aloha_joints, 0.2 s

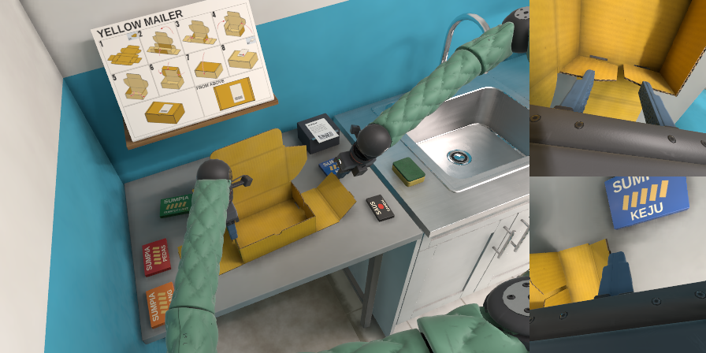R joints 95 25 -110 114 58 -64 112, 719 63 67, 44 15 -89, -15 -96 -24, 0. L joints 57 64 -56 104 76 -96 -63, 742 453 86, 1 0 -100, -99 15 -1, 61. Torso joints 742. Base. Camera 70 628 956, 64 -29 -71, -52 -84 -12
[0.990, 1.109, -0.984, 1.820, 1.330, -1.667, -1.101, 0.56, 1.663, 0.441, -1.925, 1.996, 1.006, -1.125, 1.947, 0.00, 0.742, 0.000, 0.000, 0.000]

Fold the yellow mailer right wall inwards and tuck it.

[0.980, 1.107, -0.991, 1.814, 1.328, -1.660, -1.105, 0.58, 1.660, 0.440, -1.924, 1.994, 1.004, -1.120, 1.946, 0.00, 0.741, 0.000, 0.000, 0.000]
